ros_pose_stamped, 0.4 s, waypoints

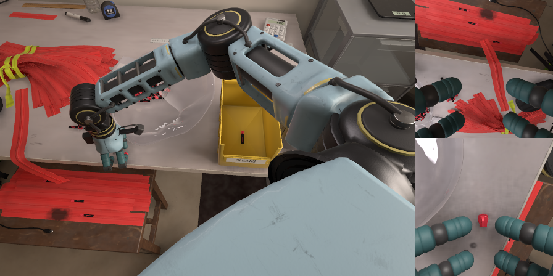R 496 -37 2, 2 4 -100, -88 47 0, 18, tips 19 -17 109, 19 17 109, -19 17 109, -19 -17 109. L 529 226 253, 26 -11 -96, 54 84 5, 36, tips 19 26 110, 19 -26 111, -19 -26 110, -19 26 110. Camera 116 -35 563, 39 -36 -85, -66 -75 1
right_pose: {position: {x: 0.4961, y: -0.0369, z: 0.0018}, orientation: {x: -0.514, y: 0.857, z: 0.012, w: 0.017}}
right_gripper: {position: 0.0181}
right_thumb: {thumb_x: 0.0186, thumb_y: -0.0172, thumb_z: 0.1090}
right_index: {index_x: 0.0186, index_y: 0.0171, index_z: 0.1091}
right_middle: {middle_x: -0.0186, middle_y: 0.0171, middle_z: 0.1091}
right_ring: {ring_x: -0.0186, ring_y: -0.0173, ring_z: 0.1094}
left_pose: {position: {x: 0.5287, y: 0.2257, z: 0.2531}, orientation: {x: 0.282, y: 0.949, z: -0.018, w: 0.142}}
left_gripper: {position: 0.0363}
left_thumb: {thumb_x: 0.0186, thumb_y: 0.0261, thumb_z: 0.1104}
left_index: {index_x: 0.0186, index_y: -0.0265, index_z: 0.1108}
left_middle: {middle_x: -0.0186, middle_y: -0.0258, middle_z: 0.1103}
left_ring: {ring_x: -0.0186, ring_y: 0.0261, ring_z: 0.1104}

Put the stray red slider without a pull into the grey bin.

right_pose: {position: {x: 0.4971, y: -0.0377, z: -0.0097}, orientation: {x: -0.514, y: 0.857, z: 0.008, w: 0.018}}
right_index: {index_x: 0.0186, index_y: 0.0172, index_z: 0.1090}
right_middle: {middle_x: -0.0186, middle_y: 0.0172, middle_z: 0.1090}
right_ring: {ring_x: -0.0186, ring_y: -0.0169, ring_z: 0.1093}
left_pose: {position: {x: 0.5288, y: 0.2257, z: 0.2530}, orientation: {x: 0.282, y: 0.949, z: -0.018, w: 0.142}}
left_gripper: {position: 0.0362}
left_thumb: {thumb_x: 0.0186, thumb_y: 0.0260, thumb_z: 0.1108}
left_index: {index_x: 0.0186, index_y: -0.0264, index_z: 0.1109}
left_middle: {middle_x: -0.0186, middle_y: -0.0260, middle_z: 0.1107}
left_ring: {ring_x: -0.0186, ring_y: 0.0263, ring_z: 0.1105}
